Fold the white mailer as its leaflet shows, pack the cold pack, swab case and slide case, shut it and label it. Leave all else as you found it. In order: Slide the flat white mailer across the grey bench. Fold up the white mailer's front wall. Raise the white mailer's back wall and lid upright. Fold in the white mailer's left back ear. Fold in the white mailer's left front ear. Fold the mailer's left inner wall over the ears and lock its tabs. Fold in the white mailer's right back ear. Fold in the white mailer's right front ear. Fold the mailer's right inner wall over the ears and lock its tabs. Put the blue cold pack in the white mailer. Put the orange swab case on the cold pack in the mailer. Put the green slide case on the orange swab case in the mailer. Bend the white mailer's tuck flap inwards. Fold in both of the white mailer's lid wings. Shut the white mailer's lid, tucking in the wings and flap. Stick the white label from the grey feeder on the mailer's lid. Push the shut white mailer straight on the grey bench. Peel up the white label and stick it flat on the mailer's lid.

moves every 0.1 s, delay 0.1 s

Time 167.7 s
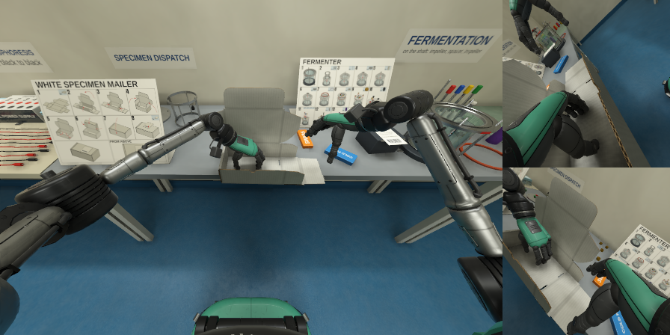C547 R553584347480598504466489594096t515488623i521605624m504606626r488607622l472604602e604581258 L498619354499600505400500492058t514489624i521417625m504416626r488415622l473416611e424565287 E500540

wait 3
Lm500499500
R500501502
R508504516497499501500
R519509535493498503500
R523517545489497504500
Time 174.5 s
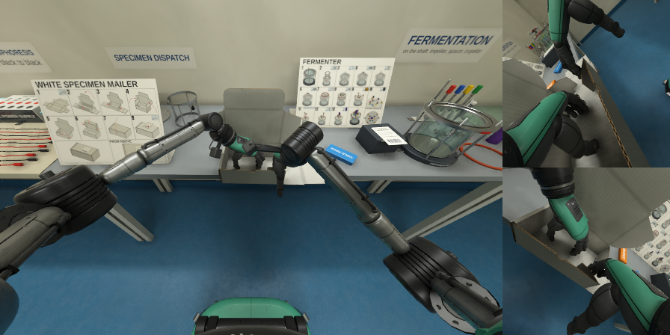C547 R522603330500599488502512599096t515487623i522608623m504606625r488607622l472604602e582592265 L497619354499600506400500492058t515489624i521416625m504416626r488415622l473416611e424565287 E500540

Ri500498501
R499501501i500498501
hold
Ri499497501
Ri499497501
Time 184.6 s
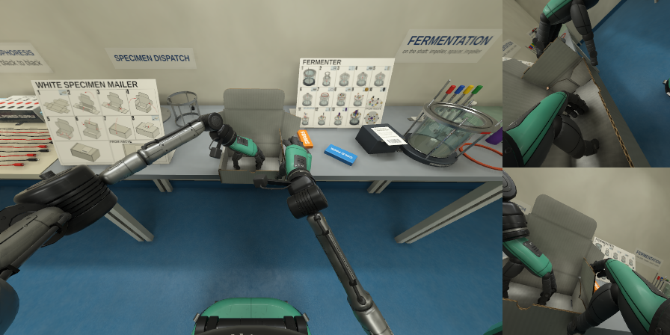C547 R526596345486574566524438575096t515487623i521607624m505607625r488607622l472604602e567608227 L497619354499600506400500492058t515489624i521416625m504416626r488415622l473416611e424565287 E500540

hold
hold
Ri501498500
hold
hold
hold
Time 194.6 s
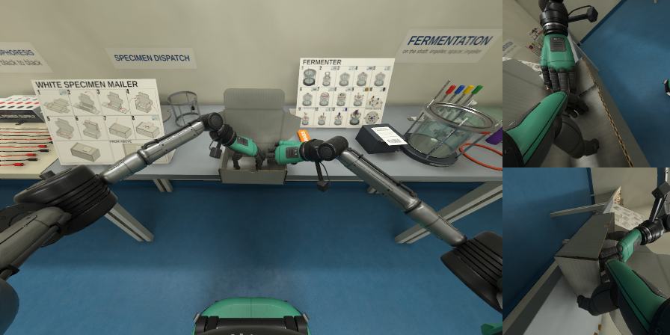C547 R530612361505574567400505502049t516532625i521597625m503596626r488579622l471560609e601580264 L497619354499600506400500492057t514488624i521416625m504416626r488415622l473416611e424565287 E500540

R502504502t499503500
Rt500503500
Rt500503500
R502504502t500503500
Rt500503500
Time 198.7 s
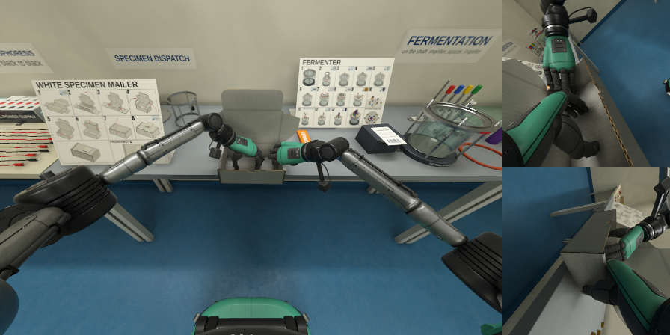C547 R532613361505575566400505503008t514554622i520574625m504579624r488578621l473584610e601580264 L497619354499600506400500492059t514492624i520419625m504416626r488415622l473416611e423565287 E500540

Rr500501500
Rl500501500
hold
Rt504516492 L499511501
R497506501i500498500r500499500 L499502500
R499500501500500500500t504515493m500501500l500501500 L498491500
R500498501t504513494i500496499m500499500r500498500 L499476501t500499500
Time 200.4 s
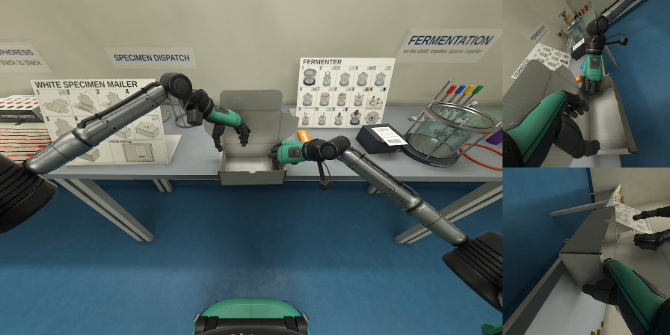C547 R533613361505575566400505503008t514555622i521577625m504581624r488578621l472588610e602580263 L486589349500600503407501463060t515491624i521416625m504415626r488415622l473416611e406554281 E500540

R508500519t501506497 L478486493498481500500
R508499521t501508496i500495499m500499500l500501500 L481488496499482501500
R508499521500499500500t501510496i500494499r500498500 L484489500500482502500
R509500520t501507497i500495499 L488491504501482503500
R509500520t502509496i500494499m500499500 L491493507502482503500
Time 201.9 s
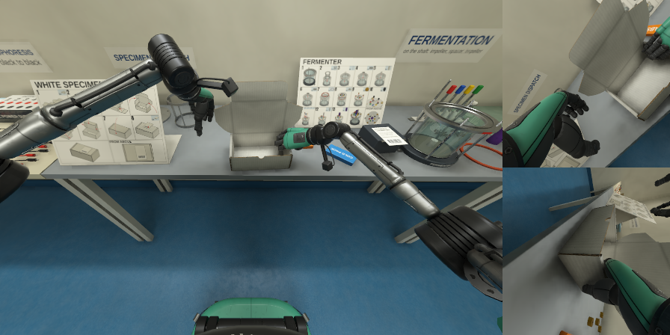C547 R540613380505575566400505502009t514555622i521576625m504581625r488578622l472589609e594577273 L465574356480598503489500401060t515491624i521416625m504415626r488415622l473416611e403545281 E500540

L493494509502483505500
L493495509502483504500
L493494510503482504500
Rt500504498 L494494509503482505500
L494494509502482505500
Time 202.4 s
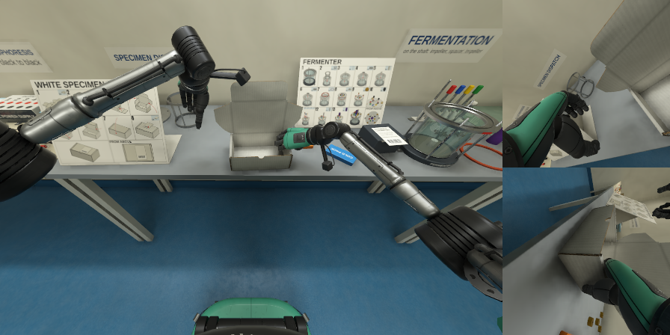C547 R540613380505575566400505502008t514555622i521576625m504581625r488578622l472589609e594577273 L461571361473596499520505402060t515491624i521416625m504415626r488415622l473416611e412542287 E500540

L493494510502482504500e520491510
L493494509502483504500
Ri499497499 L493494508502484504500
L495496506502487503500
L497497505501491503500
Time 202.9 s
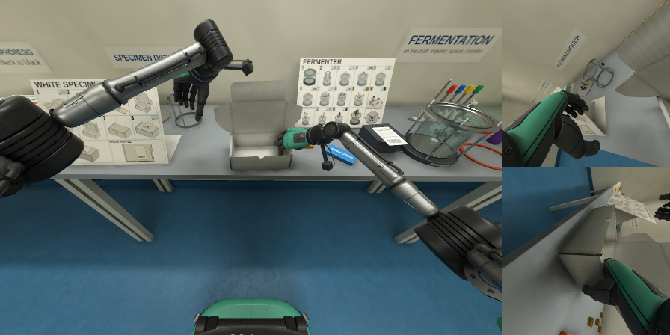C547 R540613380505575566400505502009t514555622i521576625m504581625r488578622l472589609e594577273 L457568366466594493550511414060t515491624i521416625m504415626r488415622l473416611e422538292 E500540

Ri500497500 L498498503501495502500
Rr501499499
hold
hold
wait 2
R500498499
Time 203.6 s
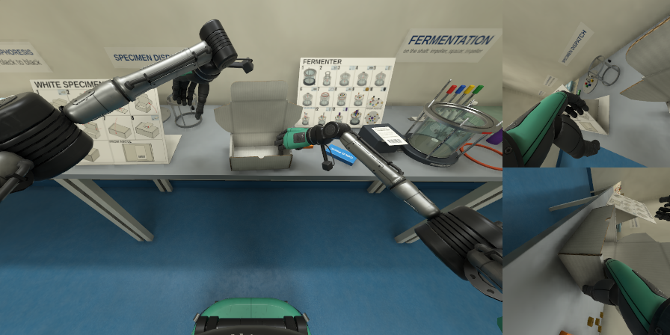C547 R540613380505575566400505502009t514555622i521576625m504581625r489578621l472589609e594577273 L456567367464593491557514419060t515491624i521416625m504415626r488415622l473416611e426538293 E500540

R500498498
hold
hold
R500499500t500503499 L497502495499504499500
Rt500501500i500499500 L494505490499508497500
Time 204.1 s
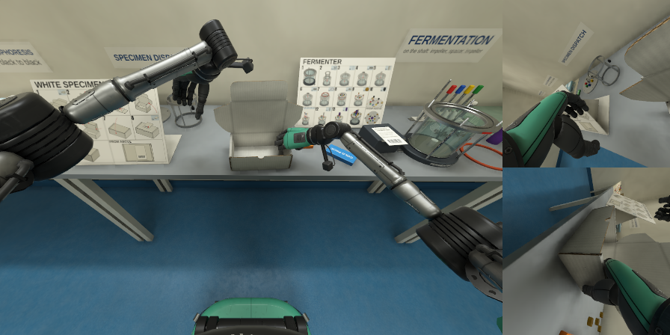C547 R540612379505575566400505502009t514555622i521576625m504581625r489578621l472589609e594577273 L456567367464593491556514419060t515491624i521416625m504415626r488415622l473416611e426538293 E500540

R500498500t500500499i500501500r500501500 L489509485499512495500
Rt500499500m500501500l500501500 L487510481499515494500
R499497498500501501500t500498500i500502500m500502500r500502500l500502499 L486512478498517494500
R499497497500503501500t500497500i500502500m500503500r500503500l500503499 L486512477498518494500e458507473
R499495494499506502500t500496499i500504500m500505500r500504500l500505498 L486512477498518494500e460504470
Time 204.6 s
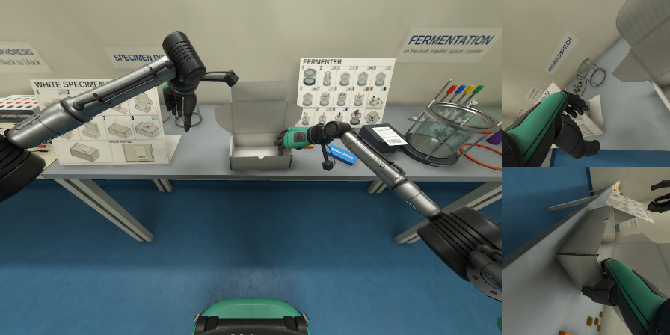C547 R540612379505575566400504503012t514553622i521578625m504582625r489579621l472589609e594576273 L450573358472596497534507406060t515491624i521416625m504415626r488415622l473416611e408543285 E500540

R498492491499509504500t500482501i500509500m500510500r500509500l500508497 L485512477498517494500
R498489489499513505500t500471502i500514500m500514500r499514501l500508497 L485512477498517493500
R497489487498516505500t501464502i500515500m500516500r499516500l499511495 L486513478498518493500
R497487486497517506500t501467501i500516499m500514500r499517500 L486512478498518494500
R496487485497517507500t501473500i500512499l500506497 L486513478498517494500
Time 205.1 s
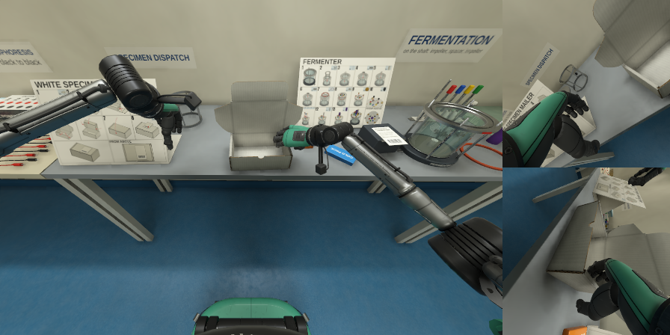C547 R539607373513578561403496525064t515519624i521596625m504600625r488597622l472600605e598578269 L443580345484599501501501400060t515491624i521416625m504415626r488415622l473416611e389545266 E500540

R496487486498517507500t500478500r500506500 L486513478498517493500
R497487486498517506500t500483498r500502500 L486513479498518493500
R497487486497517506500t500490498i500501500 L486512480498517494500
R497487486497517507500 L487511481498515495500
R497487486498517507500 L490509485498512495500
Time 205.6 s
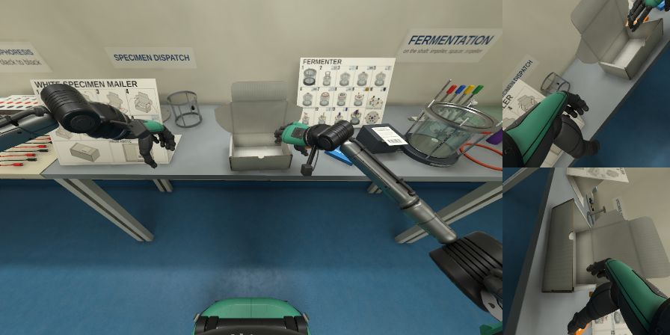C547 R538600365521583552418486555096t515488623i521606624m504606625r487607622l472604602e598582264 L436587333496600501469500405060t515491624i521416625m504415626r488415622l473416611e378542245 E500540

R497487486498517506500 L493506490499509496500
R497487487497517506500 L496503495
R497487487497517506500
R498487487498517506500
R500488488498517506500
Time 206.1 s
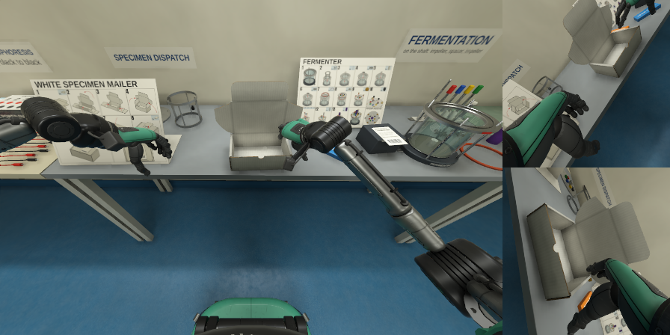C547 R536593357525588541441480579096t515488623i521605624m504606625r487607622l472604602e594587263 L434589329500600500459500409060t515491624i521416625m504415626r488415622l473416611e376540238 E500540

R504492491497516506500
R509495496497516506500
R516499502498517506500
R521502506498517506500
R525505509497517506500
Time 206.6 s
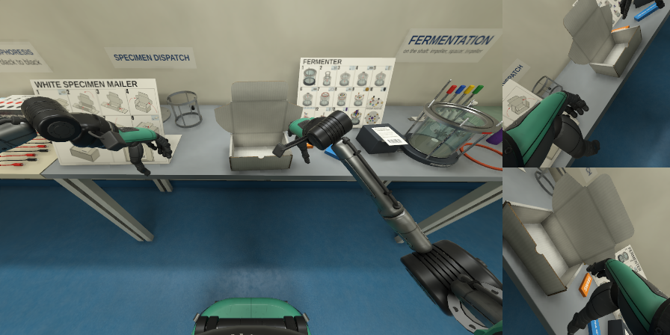C547 R540590354525592530469478592096t515488623i521605624m504606625r487607622l472604602e589589263 L434589330500600500459500409060t515491624i521416625m504415626r488415622l473416611e376540238 E500540

R529506512497517506500
R530507513498516506500
R530508513498516506500
R530508513498517506500
R530507513498517506500
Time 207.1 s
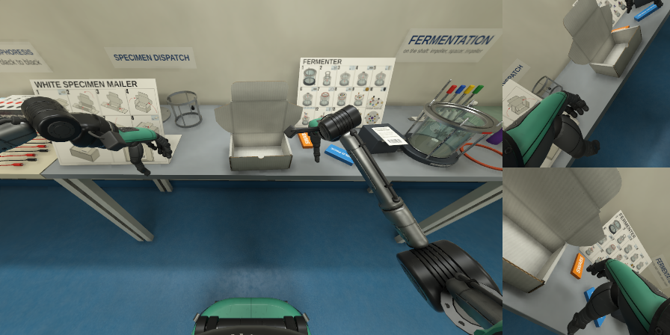C547 R557594361520597516505482598096t515488623i521605624m504606625r487607622l472604602e587590264 L434589330500600500459500409060t515491624i521416625m504415626r488415622l473416611e376540238 E500540

R530507512498517506500
R530508512498517506500
R531507512498517506500
R531507512498517506500
R530508512498517506500
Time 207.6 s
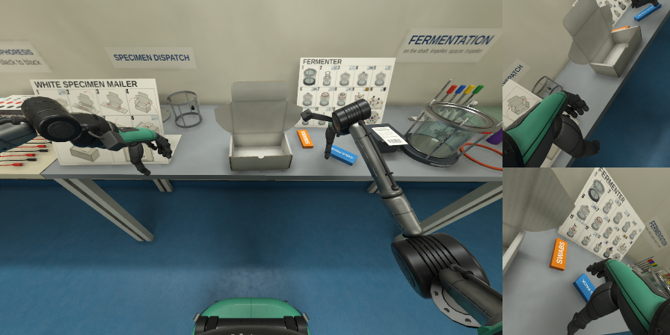C547 R572598367513599508535488593096t515488623i521605624m504606625r487607622l472604602e585588267 L434589329500600500459500409060t515491624i521416625m504415626r488415622l473416611e376540238 E500540

R530507513498516506500
R528507512498515505500
R526506510498515505500
R521505508499512504500
R514503506500508502500
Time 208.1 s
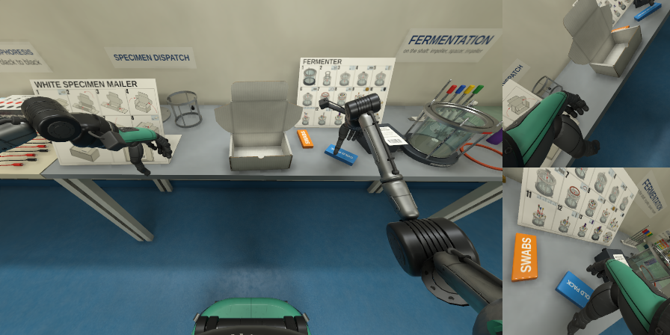C547 R587603373502600500562498579096t515488623i521605624m504606625r487607622l472604602e583584274 L434589329500600500459500409060t515491624i521416625m504415626r488415622l473416611e376540238 E500540

R507501502
R502499500500501500500
hold
hold
R503510502500502500500t500509501i500494501m500494500r500494500l500496502
R506520503500503500500t500515501i500489501m500488500r500489500l500492504
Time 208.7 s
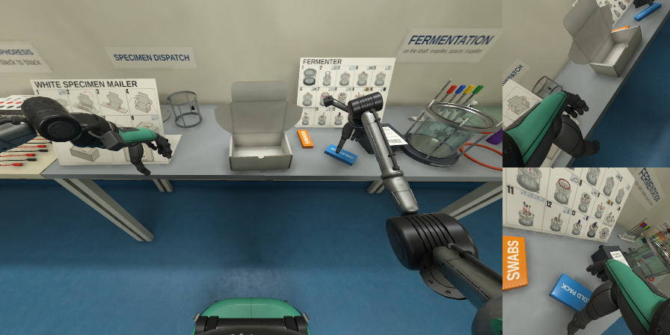C547 R591603375500600500568500574096t515488623i521605624m504606625r487607622l472604602e582582275 L434589330500600500459500409060t515491624i521416625m504415626r488415622l473416611e376540238 E500540

R505523502500503500500t500514501i500489500m500487500r500488500l500493504e501502498
R502520501i500493499m500487500r500488500l500495502
R501516500i500492499m500488500r500488500l500494503
R500513500t500502498i500489500m500488500r500488500l500492503
R500508500t500508500i500488500m500488500r500488500l500488502
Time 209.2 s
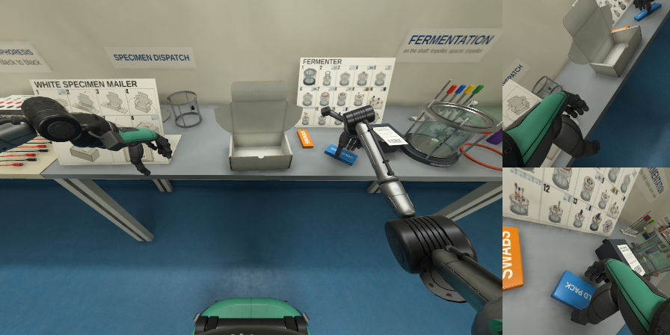C547 R593613376500600500570500571071t515505625i521591625m504589625r488591622l472595607e582583274 L434589329500600500459500409060t515491624i521416625m504415626r488415622l473416611e375540238 E500540

Rt500512500i500490500m500495500r500495500l500486501
Rt500511500i500495500m500501500r500495500l500494500
Rt500501500i501500500m500499500r500499500l500496500
Rt500505500i500497500m500496500l500496500
Rt500510499i500494499m500494499r500498500
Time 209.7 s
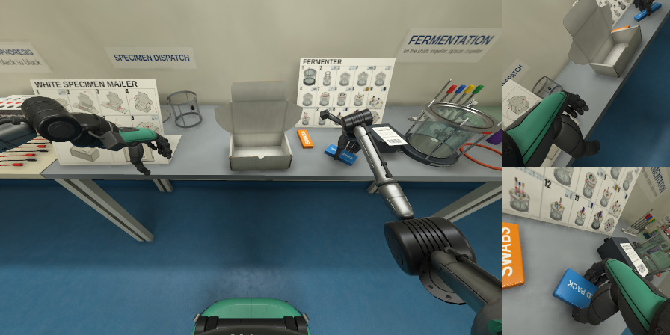C547 R593616376500600500570500571056t516509625i521579626m504580625r487579622l472579609e582584274 L434589330500600500459500409060t515491624i521416625m504415626r488415622l473416611e376540238 E500540

Rt500513499i500494499
Rt499514499i500493499m500494499l500499500
Rt499514499i500493499r500497499l500498500
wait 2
R500493500
R500486500
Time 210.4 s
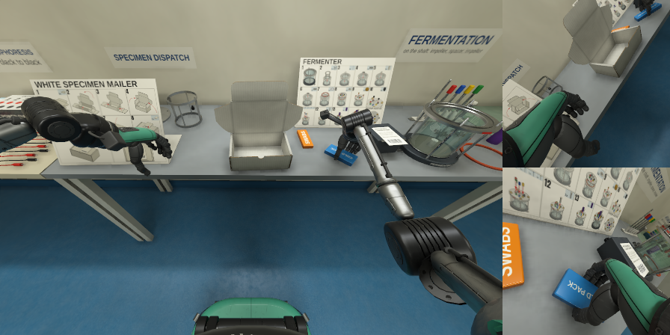C547 R593616376500600500570500571054t516509624i521578625m504578625r487578621l472574609e582584274 L434589329500600500459500409060t515491624i521416625m504415626r488415622l473416611e376540238 E500540

R500479500
R500474500
R500471500
R499471498500499500500
R496472493500494500500
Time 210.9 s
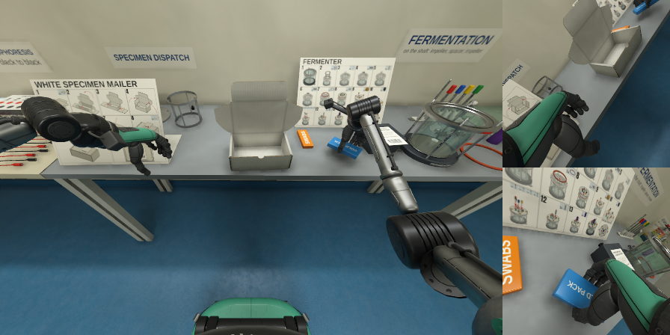C547 R593605376500600500570500571054t516509624i521577625m504578625r487578621l472574609e582581276 L434589329500600500459500409060t515491624i521416625m504415626r488415622l473416611e376540238 E500540

R493475487500489500500
R490483482500486500500
R488490478500483500500
R487494477499482500500
R488494477499482500500
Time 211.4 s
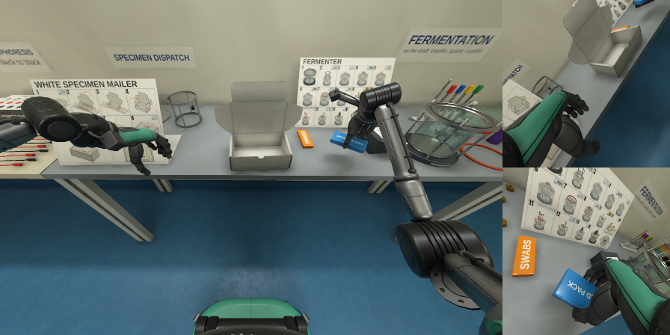C547 R589594368500600501554499584054t516509624i521577625m504578625r487578621l472574609e587584271 L434589329500600500459500409060t515491624i521416625m504415626r488415622l473416611e376540238 E500540

R488495477500482501500
R488495477500482501500
R488495477499482501500
R488495477499482501500e512503484
R487495477500482500500
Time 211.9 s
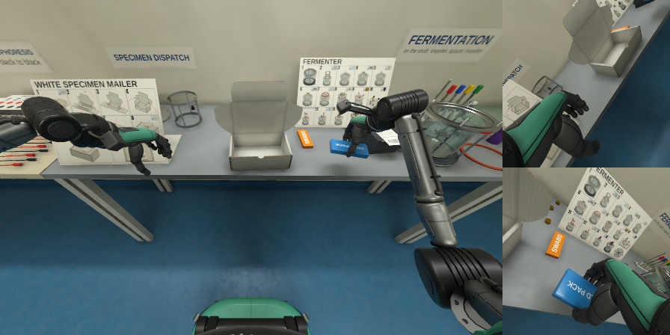C547 R582592356500600500523500597054t516509624i521577625m504578625r487578621l472574609e593588261 L434589330500600500459500409060t515491624i521416625m504415626r488415622l473416611e375540238 E500540

R488494477500482500500
R488494477499482501500
R488494477499482501500
R488495478500482501500t498515499m501494499r501499500
R488495478500483500500
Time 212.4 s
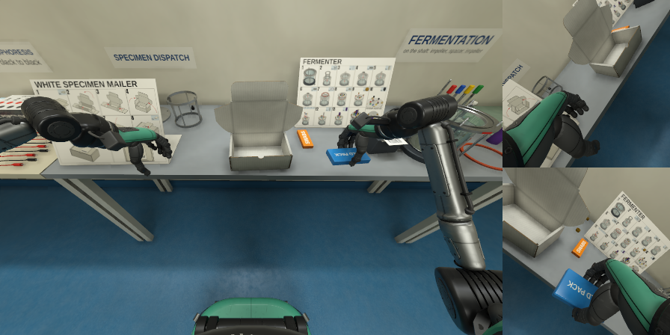C547 R575589343500600500488500599054t516509624i521577625m504578625r487578621l472574609e598589253 L434589329500600500459500409060t515491624i521416625m504415626r488415622l473416611e376540238 E500540

R488495479500484500500
R489495480499485501500
R492496485499488501500
R495497490500491500500
R497498495t500514499i499494500
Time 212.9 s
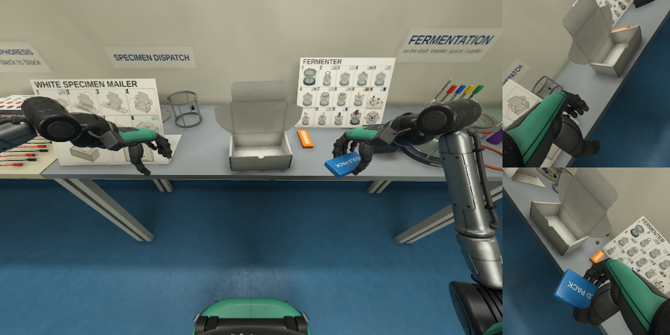C547 R569587332500600500460500592054t514509624i521577625m504578625r488579622l472574609e600590248 L434589330500600500459500409060t515491624i521416625m504415626r488415622l473416611e376540238 E500540

R499499498
hold
hold
hold
Rt501515499 B504499500
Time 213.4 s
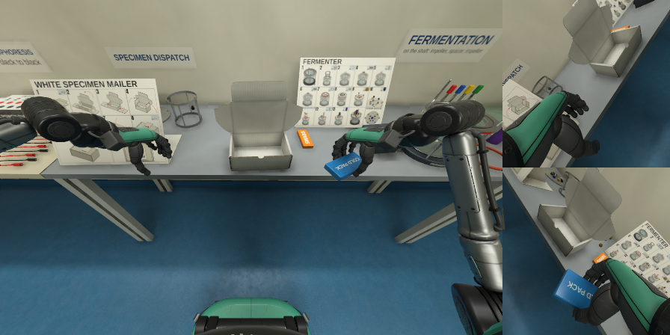C547 R569586331500600500457500590054t514509624i521577626m504578625r488579622l472574609e601590247 L434589329500600500459500409060t515491624i521416625m504415626r488415622l473416611e376540238 E500540

B510498500
B517497499
B524497499
B530496499
B534495499
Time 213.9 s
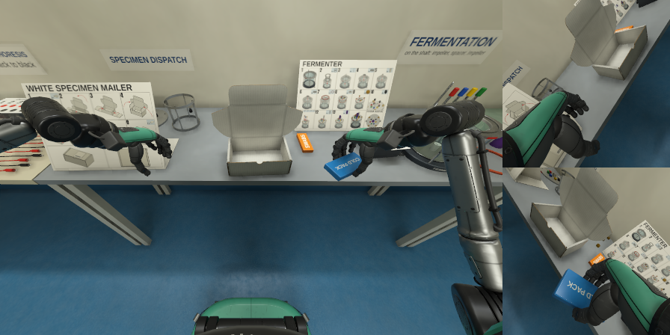C547 R569586331500600501457499590054t515509625i521577626m504578625r488579621l472574609e601590248 L434589330500600500459500409060t515491624i521416625m504415626r488415622l473416611e375540238 E500540

L500500501 B537494499
B538494499
B539494499
B538494499
B535494499
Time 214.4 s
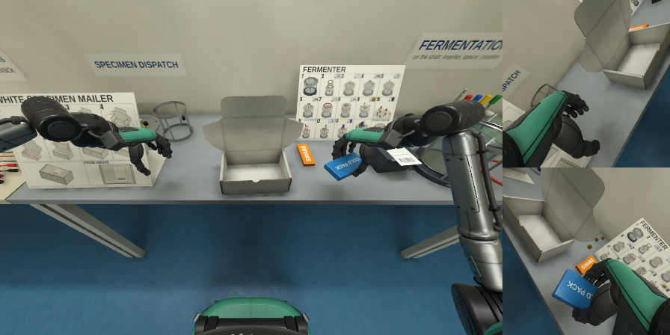C547 R569587331500600500457500590054t515509625i521577626m504578625r488579621l472574609e600590245 L434589330500600500459500409060t515491624i521416625m504415626r488415622l473416611e375540236 E500540

B531495499
B526496500
B521497500
B514498500
B507499499
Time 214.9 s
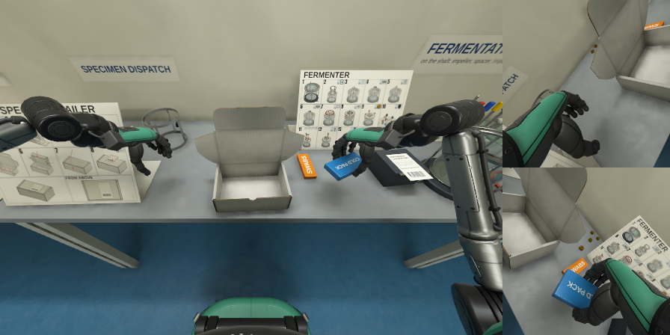C548 R569587331500600500457500590054t515509625i521577626m504578625r488579621l472574609e600590246 L434589329500600500459500409060t515491624i521416625m504415626r488415622l473416611e375540237 E500540

hold
hold
hold
hold
hold
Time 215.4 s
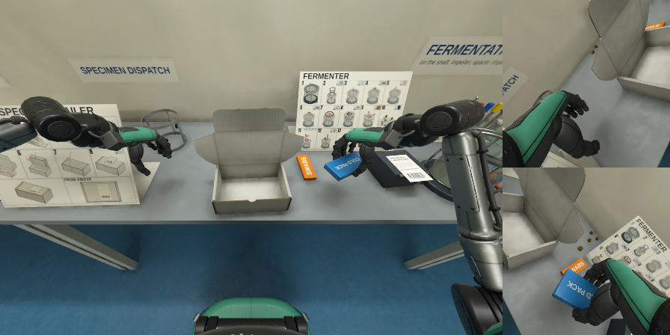C547 R569586331500600500457500590054t515509625i521577626m504578625r488579621l472574609e601590248 L434589330500600500459500409060t515491624i521416625m504415626r488415622l473416611e376540238 E500540

R489499497500502500500
R477498492500504500500
R465497488500506500500
R456496486500508500500
R451496485500508500500
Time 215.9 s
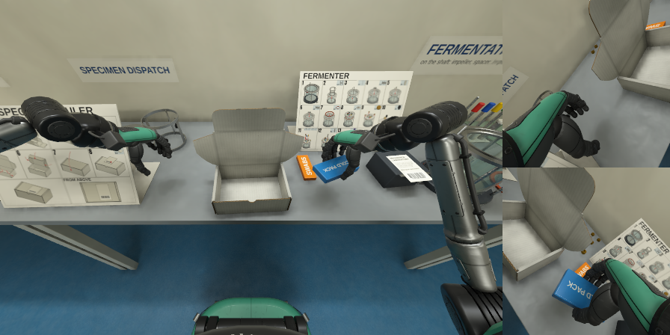C547 R557586327500600500464500593054t515509625i521577626m504578625r488579621l472574609e598592248 L434589330500600500459500409060t515491624i521416625m504415626r488415622l473416611e375540238 E500540

R450497485499508500500t501514499i500493499
R449497485499509500500
R448498486500509500500
R447501491500507500500
R448504497500505500500
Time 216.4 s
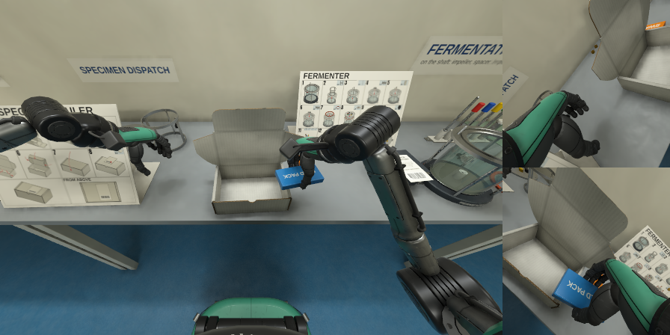C547 R529585319500600500479500598054t516509625i521577626m504578625r488579621l472574609e586594257 L434589330500600500459500409060t515491624i521416625m504415626r488415622l473416611e376540238 E500540

R449509506500503500500
R451514512
R457518515
R465521516e486495511
R480524513e499496506
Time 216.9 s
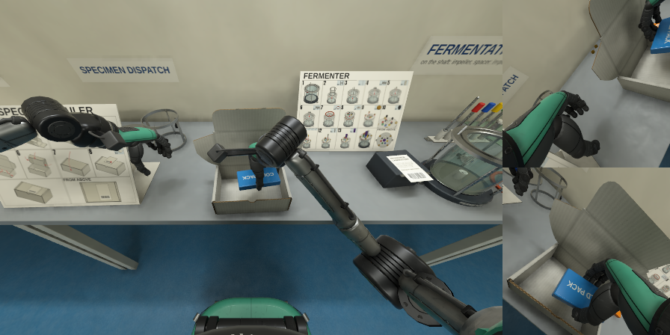C547 R506591323501600500483500599054t516509625i521577626m504578625r488579621l472574609e569594266 L434589330500600500459500409060t515491624i521416625m504415626r488415622l473416611e376540238 E500540

R493525510e505501497
R500526505500500501500
R501525502
R501525500
R501523500
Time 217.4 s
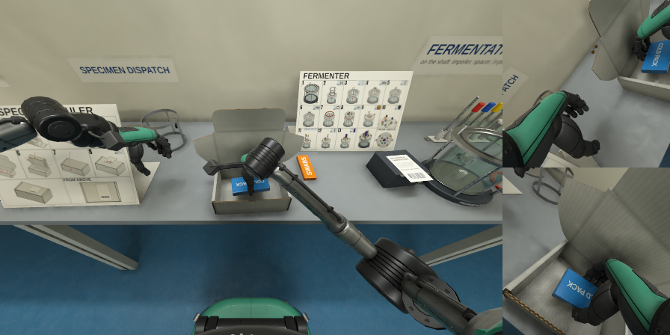C547 R500606328500600500483500599054t516509625i521577626m504578625r488579621l472574609e570595265 L434589330500600500459500409060t515491624i521416625m504415626r488415622l473416611e375540238 E500540

R501519500
R501516500
R500511500
R500507499
R500504499500501500500
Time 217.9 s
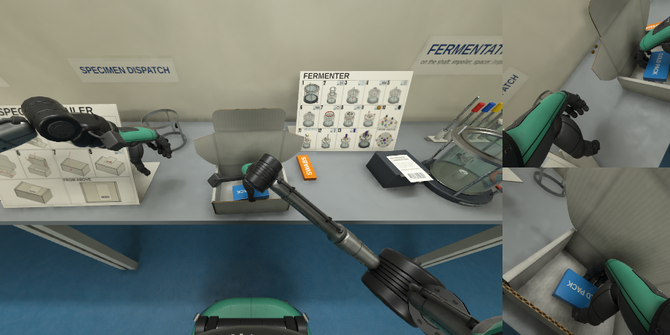C547 R500615328500600500483500599054t516509625i521577626m504578625r488579621l472574609e572597261 L434589330500600500459500409060t515491624i521416625m504415626r488415622l473416611e376540238 E500540

R500501500
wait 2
Rt500507500i500497500m500497500r500499500
Rt500501500i500500501m500500501r500500501
Rt500499500i500501500m500501500r500501500l500501500
Rt500499500i500501500m500502500r500502500l500502500
R500500500t500498500i500502499m500502499r500503499l500503500
Rt500497500i500503500m500503500r500503500l500504500
Rt500493500i500511500m500510500r500509500l500513500
